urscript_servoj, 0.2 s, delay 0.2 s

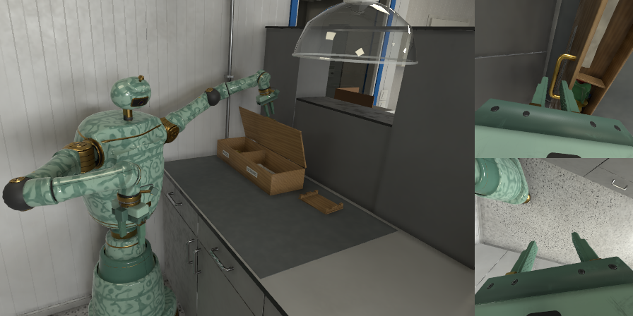R joints 98 70 -80 115 -128 123 -87, 425 -342 1040, -1 0 -100, 100 -1 -1, 68. L joints -14 119 23 40 -114 110 -104, 398 746 1244, 19 29 -94, -49 -80 -34, 24. Torso joints 316. Base. Camera 1119 -976 1644, -44 83 -34, 87 48 5
servoj([1.7077, 1.2149, -1.3943, 2.0009, -2.2391, 2.1514, -1.5165]) # right
rq_move(97) # right
servoj([-0.2481, 2.0791, 0.4087, 0.6979, -1.9894, 1.9260, -1.8133]) # left
rq_move(200) # left
set_torso([0.316])
set_base([0.000, 0.000, 0.0000])

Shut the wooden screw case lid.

servoj([-0.2921, 2.0307, 0.4248, 0.7206, -1.9665, 1.8430, -1.7615]) # left
set_base([0.000, 0.000, 0.0001])
